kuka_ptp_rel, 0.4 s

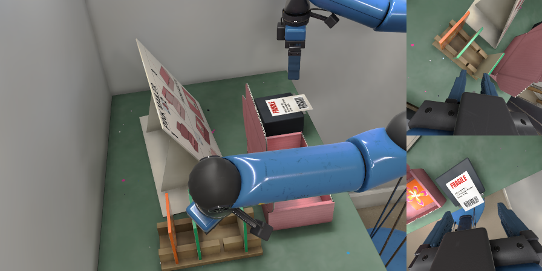R joints -2 -2 115 0 -114 2, 412 -206 191, 0 0 -100, 0 -100 0, 94. L joints 25 19 80 30 -103 -57, 538 306 176, 13 -48 -87, -64 -71 30, 33. Torso joints 821. Base. Camera 404 831 815, 20 -74 -64, -98 -18 -10

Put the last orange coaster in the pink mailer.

L: PTP_REL {A1 -6.73, A2 9.60, A3 -13.38, A4 -7.07, A5 5.98, A6 -11.41}
